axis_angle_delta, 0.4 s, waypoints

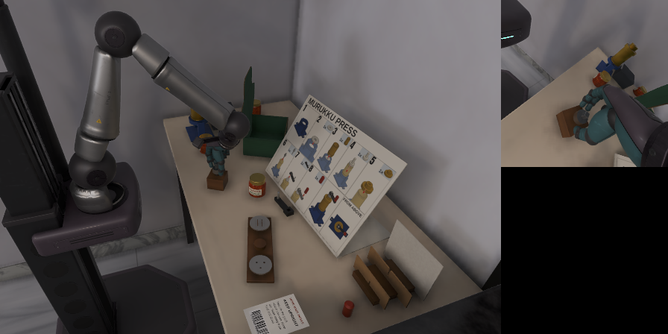R 407 54 72, 0 0 -100, -17 99 0, 40, tips 15 19 124, 24 75 126, 6 74 125, -10 40 67, -21 39 60. Base. Camera 213 -826 731, 27 76 -59, 94 -33 1

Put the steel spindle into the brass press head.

position: 0.0 0.0 0.0; gripper: 1.7; thumb: 0.0 1.2 0.0; index: 0.0 -1.2 0.0; middle: 0.0 -1.2 0.0; ring: 0.0 0.0 0.0; little: 0.0 0.0 0.0
base: -0.1 0.0 0.0
